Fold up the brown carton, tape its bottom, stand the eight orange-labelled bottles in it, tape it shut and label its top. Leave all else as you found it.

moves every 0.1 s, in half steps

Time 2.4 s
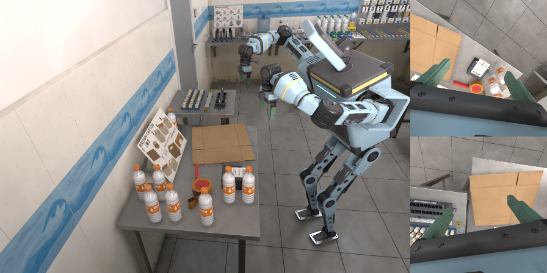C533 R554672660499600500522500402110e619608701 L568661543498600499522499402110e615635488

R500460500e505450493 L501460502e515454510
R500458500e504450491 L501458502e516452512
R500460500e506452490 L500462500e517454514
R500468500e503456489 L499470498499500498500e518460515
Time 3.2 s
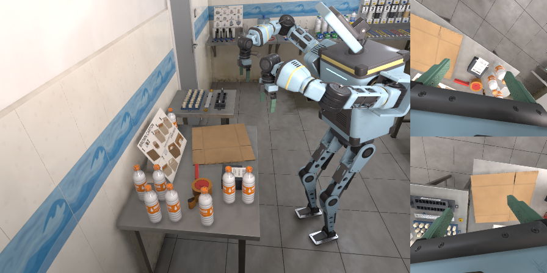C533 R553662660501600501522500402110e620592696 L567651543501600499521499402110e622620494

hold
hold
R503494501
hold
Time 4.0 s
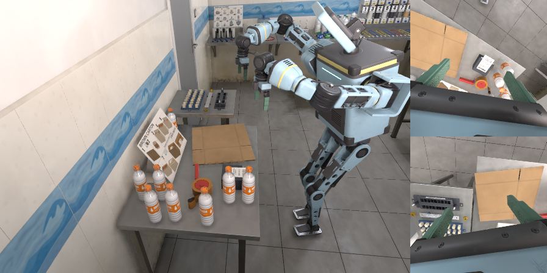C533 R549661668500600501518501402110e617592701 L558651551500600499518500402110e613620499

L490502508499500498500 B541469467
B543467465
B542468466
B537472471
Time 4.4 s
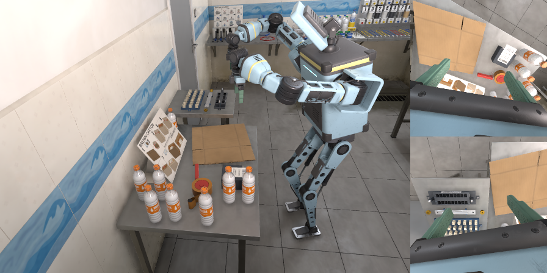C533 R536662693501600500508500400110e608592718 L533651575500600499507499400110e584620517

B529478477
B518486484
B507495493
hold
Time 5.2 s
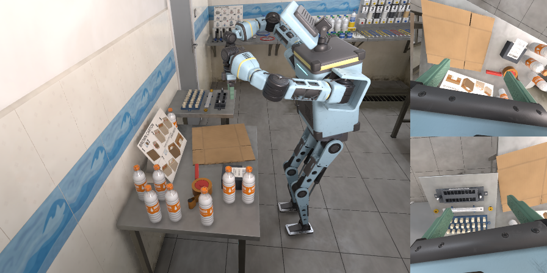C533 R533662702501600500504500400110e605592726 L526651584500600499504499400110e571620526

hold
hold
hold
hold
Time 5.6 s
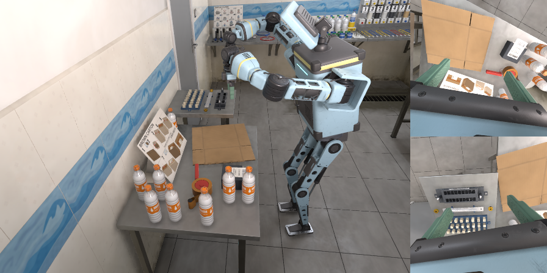C533 R534662701501600500504500400110e605592726 L526651584500600499504499400110e571620526

hold
L501500502
L504502507504500498500
L506506515508500498500
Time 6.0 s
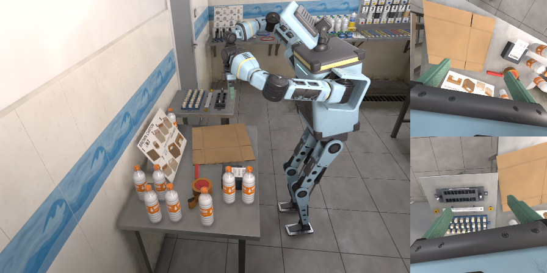C533 R534662701501600500504500400110e605592726 L526651585501600501504501400110e571620526

L505510522511500496500e499504498
L509514529515500494500e499502498
L512516539518500492500e499506498
L516514546523498492500e499510498
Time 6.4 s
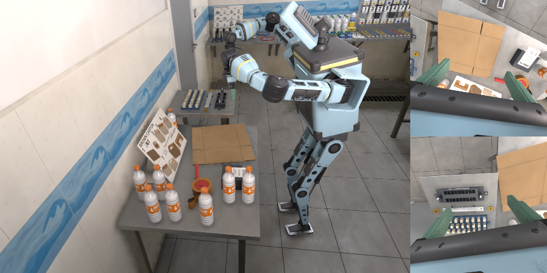C533 R533662701501600500504500400110e605592726 L529654593505599513504513401110e571621526

L522516552526496490500e498514496
L526514559529496486500e498514496
L528514564532494483500e497518499
L530508570535492481500e499518498
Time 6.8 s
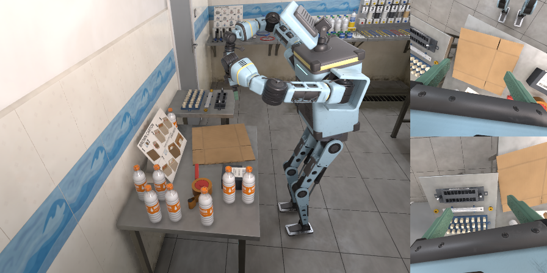C533 R533662701501600500504500400110e605592726 L534657606515593535511533406110e570625526

L531502574539490479500e500518496
L534500575540486473500e497522495
L534492575540482469500e497524495
L531482574541478466500e500524496
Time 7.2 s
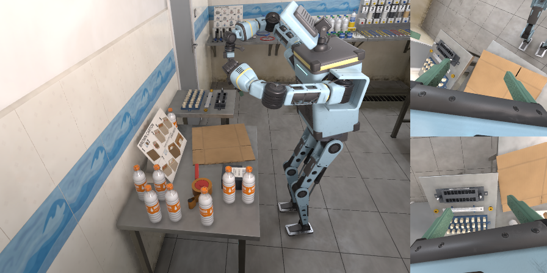C533 R533662701501600500504500400110e605592726 L541657622526574562530555422110e570629525

L526474572542476464500e500524496
L520472569542472456500e500526496
L510472563539468451500e499530494
L497466557538464449500e501528493
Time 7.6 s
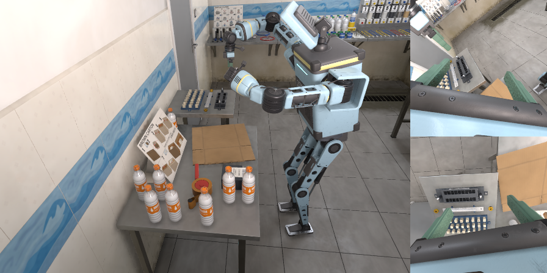C533 R533662701501600500504500400110e605592726 L544650637529542586563559450110e570634524

L486470549536462446500e502530495
L474474539534460441500e502532495
L463484532529456436500e502532495
L452496524524454432500e503530496
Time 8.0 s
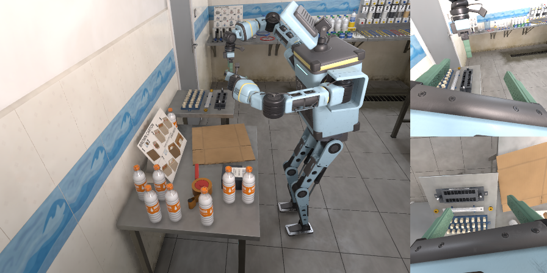C533 R533662701501600500504500400110e605592726 L538646645511511599595529487110e570641523

L444504519521452427500e502524499
L440520512518452420500e502522504
L441536509513454415500
L446548505508456416500
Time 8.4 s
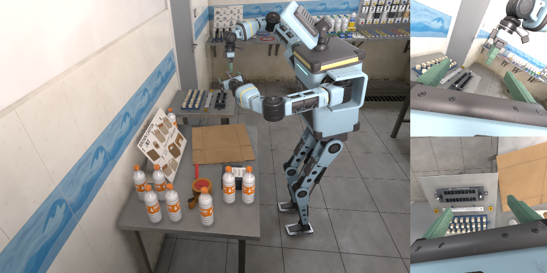C533 R533661701500600500504500400110e605592726 L525651648479502598593470521110e571645524

L454566500505456413500
L462574493503456414500e499506510
L470582487499456414500e497504511
L482588480496454413500e497498511
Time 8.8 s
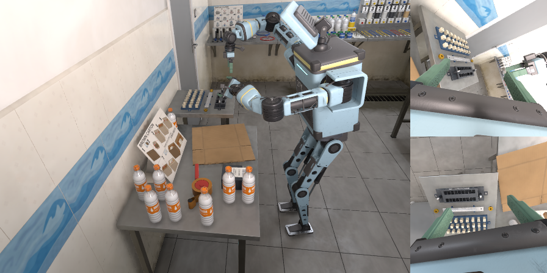C533 R533662701501600500504500400110e605592726 L518667646456523587545422544110e570647526

L491586471494450414500e497490511
L498576462494448419500e497480511
L505572456493448424500e496476509
L514564451490446428500e496474509
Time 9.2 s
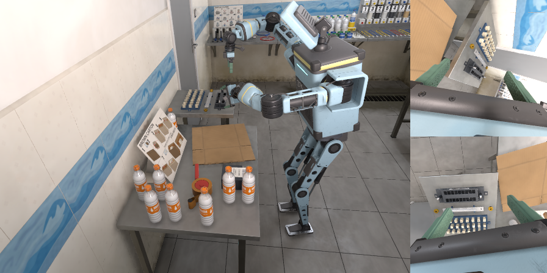C533 R533662701501600500504500400110e605592726 L518684638450556566475418551110e570644528

L523556446489446433500e498474508
L531548444486448441500e497472506
L537542443485450447500e497474506
L540536444483452452500e498478508
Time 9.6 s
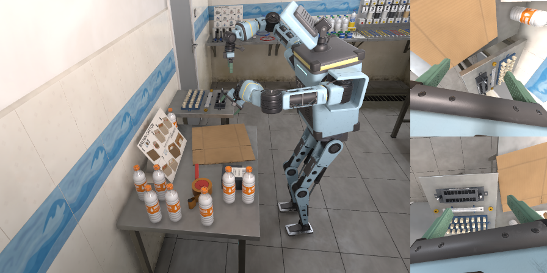C533 R533662701501600500504500400110e605592726 L525694626459581541426444538110e569639529

L541526446481454458500e499476507
L545522448482458462500e499480507
L546518450482460467500e498482505
L541510455482464471500e501482506
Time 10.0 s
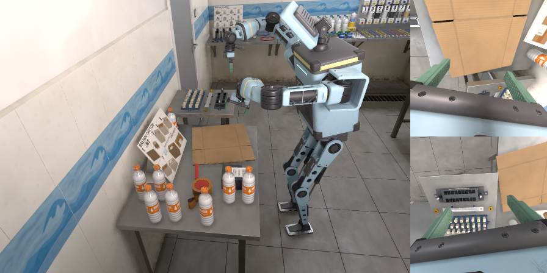C533 R533662701501600500504500400110e605592726 L534699615474595519406471516110e569634530

L540506460482470476500e501486506
L534502466483474482500e500486504
L531504469486478483500e499492503
L525500475488482486500
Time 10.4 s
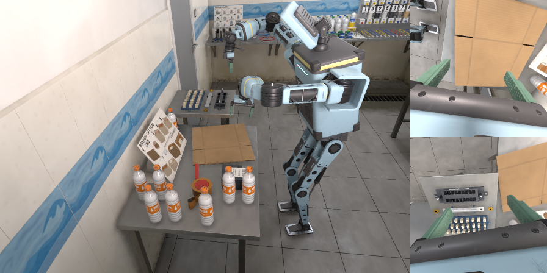C533 R533662702501600500504500400110e605592726 L541700607486599505401486500110e569632531

L517496481491486491500
L514500488494492494500
L508500493495496496500
hold
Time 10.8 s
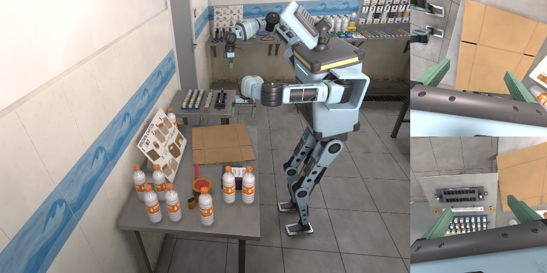C533 R533662701501600500504500400110e605592726 L544699605490599499401490495110e569631532

hold
hold
R501500502
R501498506
R501494511499498503500
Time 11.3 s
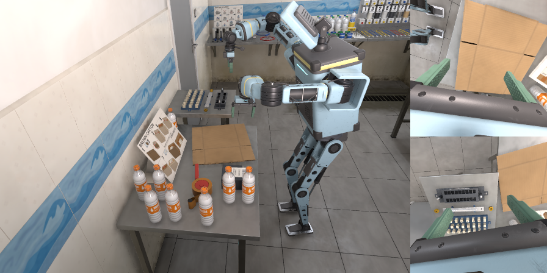C533 R534661702500600500504500400110e605592726 L544700605490599499401490495110e569631532

R504492516499496503500
R508490523500494504500e519496510
R508488527500492504500e524494510
R508486532498490505500e525496512
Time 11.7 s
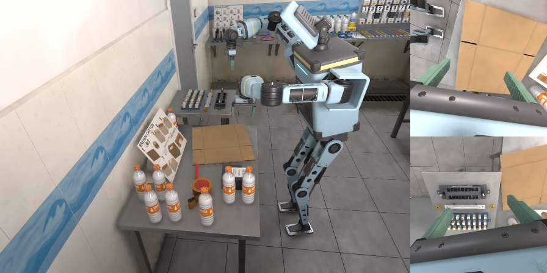C533 R535659707497600500510500400110e610591728 L544700605490599499401490495110e569631532

R511488537498490505500e529500516
R513484541500490509500e537502521
R515484544500488509500e538506523
R518486545499484507500e539506522 L502500499
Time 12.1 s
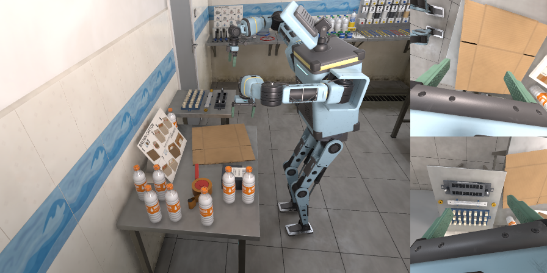C533 R538656716491600498518500402110e617592733 L544699605490599499401490495110e569631532

R520490544498482508500e542508523
R521492543499482510500e546514525
R524494544499480510500e546518525
R523498542497478511500e546524525
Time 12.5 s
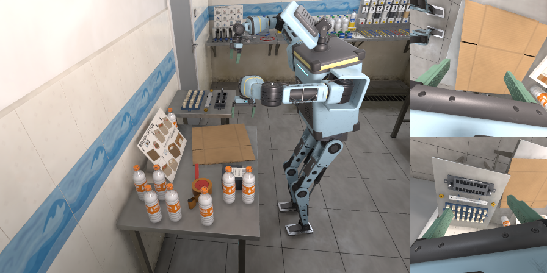C533 R543654726484599495533500405110e626595738 L544700605490599499401490495110e569631532

R523500538498474513500e546528525
R522508531498472513500e544534526
R519510526498470513500e540536524
R516514521496468514500e535540522
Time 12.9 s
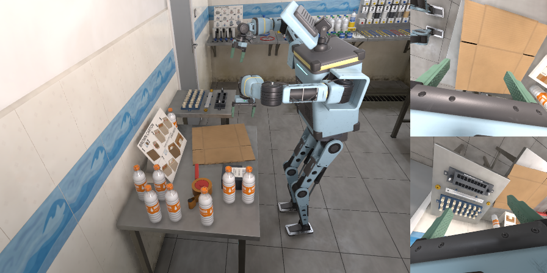C533 R547656732477596488552502415110e636602744 L544699605490599499401490495110e569631532

R511520512497466515500e530548522
R506518503498464517500e528552521
R504522495498462517500e521552518
R498524488499458519500e513554516
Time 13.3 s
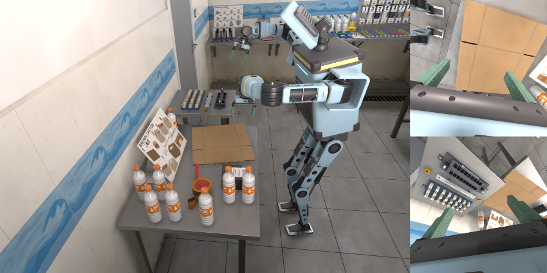C533 R548660733469592478573508432110e642613748 L544699605490599499401490495110e569631532

R492526477499458519500e503560514
R486530471498462517500e495562512
R483542464495468512500e480570509
R476554456490476503500e464576506
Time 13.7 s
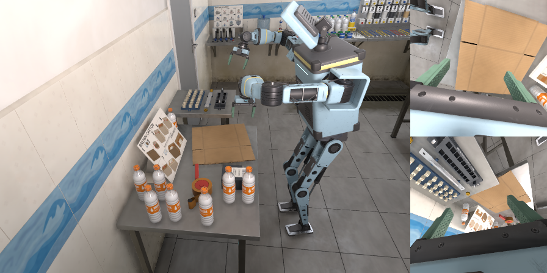C533 R545668726466588466587516454110e641627751 L544699605490599499401490495110e569631532

R469566444488484495500e449578498
R465574432487488489500e433578491
R461564421489488488500e427568483
R461558412492486486500e418558474
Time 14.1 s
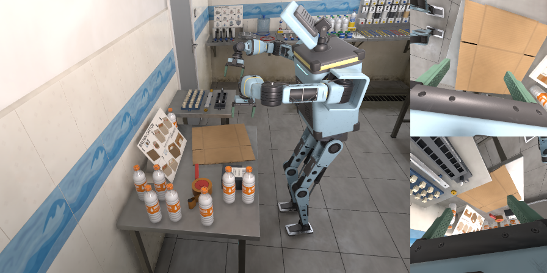C533 R538682710478587456592504462110e627643749 L544699605490599499401490495110e569631532

R461546405497484486500e415544469
R464538401502482487500e411534462
R466528400508482489500e413522459
R468514404511482492500e415508453
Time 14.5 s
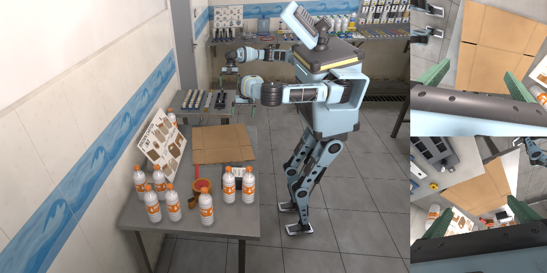C533 R530690689492589456597497475110e609651741 L544699605490599499401490495110e569631532

R472510408512480493500e418500451
R473504414516480496500e424492448
R476500419519482497500e430486447
R478494427520484498500e435478449
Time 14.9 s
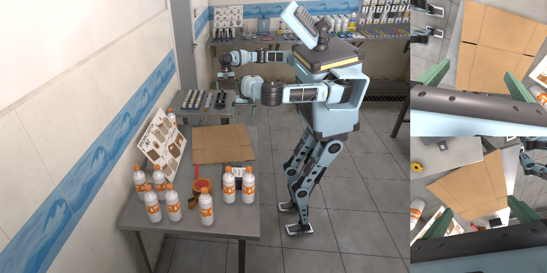C533 R525690671500594467599496489110e592650730 L544699605490599499401490495110e569631532

R483492436521486500500e444474451
R485488444522486502500e451472452 L500500500
R485484451521488505500e459468454
R490490460520490503500e464470458
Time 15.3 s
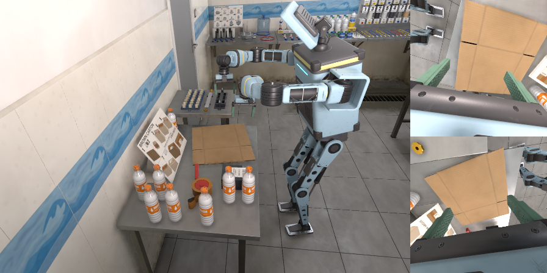C533 R522688659501598482600498498110e581643719 L544699605490599499401490495110e569631532

R493490470520490503500e471470464
R495488478519492501500e476472468
R495486482515494503500e480474472
R498494488513494502500e486482478
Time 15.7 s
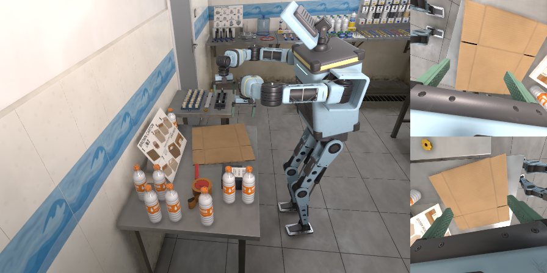C533 R520686654500600495600500503110e575637712 L544700605490599499401490495110e569631532

R498492492510496501500e490484482
R497494495507498501500e492488486
R498498496504498500500
hold
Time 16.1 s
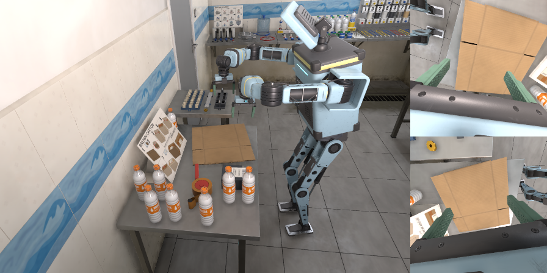C533 R520685653500600500600500506110e574635709 L544700605490599499401490495110e569631532

R500498500
hold
hold
R495540487500500500460 L510544510500500500470
R491580471500500500460 L519590522
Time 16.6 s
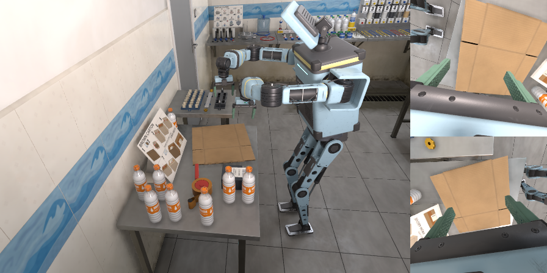C533 R520690651500600500600500506095e573636708 L546706606490599499401490495102e569632533

R489600463502500499460 L523612526e497560531
R487592464501502502460 L521604525501498502500e499554532
R490592465500500500467 L523604526e505558534
R490594465500500500500 L524606523e508564535
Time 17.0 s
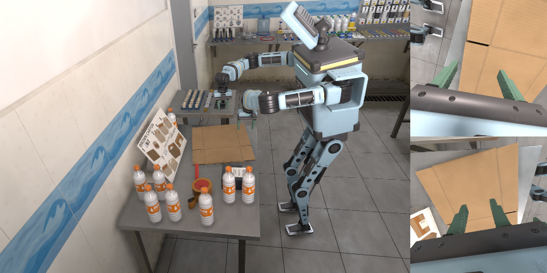C533 R517711643501600500600499505040e570646700 L550729612489599499401489494080e569646540

R488592466 L516606516e512564530
R490596465 L509602509e513564525
R488594466 L505564504e510540515
R489594467 L503522501e505512504
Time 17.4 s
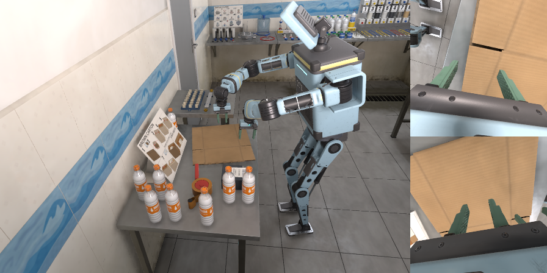C533 R515731636501600500600499505041e568657690 L552746614489599499401489494080e571658546

R491594475
R496592484
R499560494
hold
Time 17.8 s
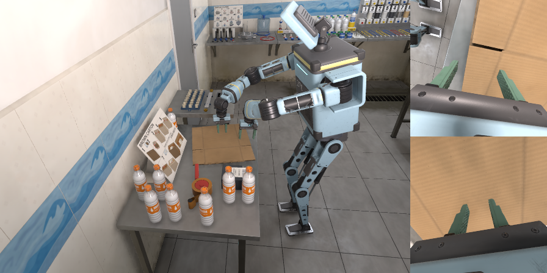C533 R514747633501600500600499505041e569666680 L552746614489599499401489494080e571658546

hold
hold
R495522498 L489526501
R488540500499500503500 L480548502
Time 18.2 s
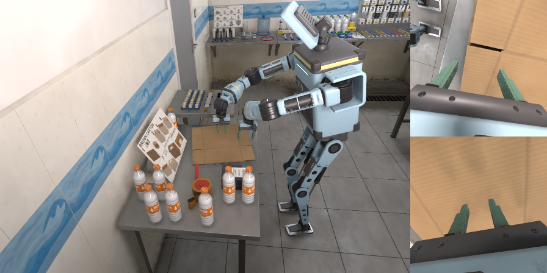C533 R514749633500600500600500505041e570666679 L550749614489599499401489494080e572659547

R493540499 L487544501501502497500
R496524500 L494526501
R500520500 L501520502
R502520499 L502520499
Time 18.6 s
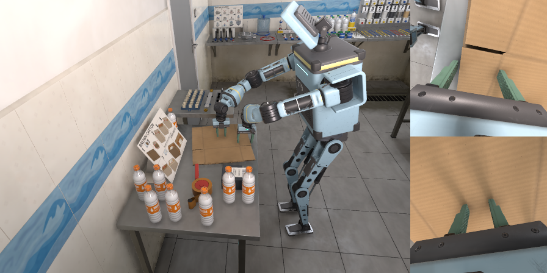C533 R513755633499600500600501505040e571670675 L549754614489599500401489495080e573664549

R499514498 L502520499
hold
hold
L497510499
